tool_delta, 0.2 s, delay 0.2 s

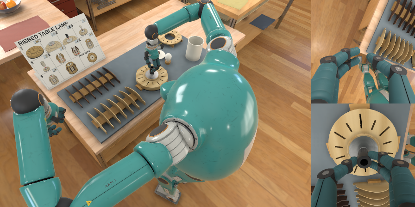R -2 839 866, 1 100 -1, 67 -1 -74, 19, tips 0 -18 145, 12 17 146, -12 18 146. L -342 658 376, -8 96 27, 41 -22 89, 12, tips 0 15 146, 12 -14 147, -12 -14 147. Base. Camera 953, 2 81 59, 100 -2 0

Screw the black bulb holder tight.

R500501500500498610485t500512495i500493498m500492497 L500500499500500500499t500500500i500500500m500500500 B500500500
